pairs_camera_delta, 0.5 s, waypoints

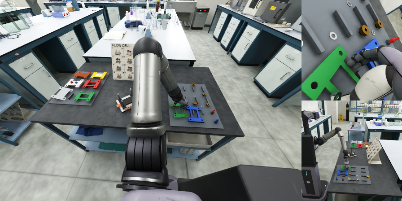R 194 46 724, -12 67 74, 98 -2 18, 55, tips 13 7 104, 20 72 105, 5 77 105, -8 34 55. Base. Head -86 49. Camera 604, 0 -66 -75

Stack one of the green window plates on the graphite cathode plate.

position x=+0 y=-1 z=-1 rotation rx=+0.0 ry=+0.0 rz=+0.0 grip=-1 thumb thumb_x=+0 thumb_y=-1 thumb_z=+0 index index_x=+0 index_y=+0 index_z=+0 middle middle_x=+0 middle_y=-4 middle_z=+0 ring ring_x=+0 ring_y=+0 ring_z=+0 | base forward=+0 left=+0 turn_left=+0.0 | head pan=+0.1 tilt=+0.0
